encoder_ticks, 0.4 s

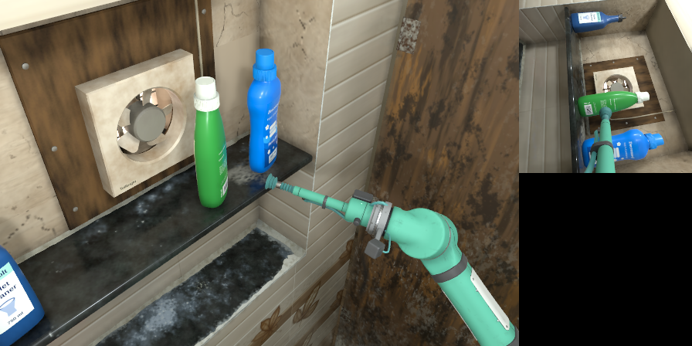R joints -42 -18 2 69 26 45 48, 346 418 465, 43 90 6, -4 -5 100, 40. Torso joints 426. Camera -314 456 1009, 78 -2 -62, -3 -100 1
1566,1846,2073,2838,2342,2556,2595,40,426

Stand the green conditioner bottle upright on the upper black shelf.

done
